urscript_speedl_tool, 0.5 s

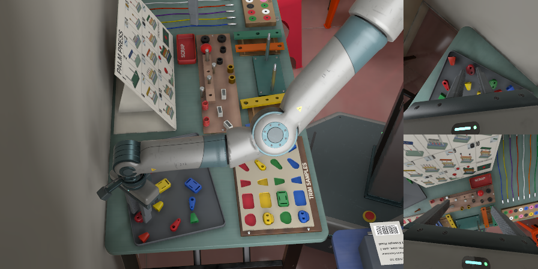R -16 1052 1276, 0 100 0, 32 0 95, 128. L -184 1281 703, 0 100 0, -77 1 64, 34. Camera 2029, -1 80 60, 100 2 0

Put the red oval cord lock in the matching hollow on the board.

speedl(in_tool([0.000, 0.000, 0.000, 0.00, 0.00, 0.00]), a=5) # right
rq_move(0) # right
speedl(in_tool([-0.001, 0.000, 0.007, 0.00, 0.00, 0.00]), a=5) # left
rq_move(187) # left
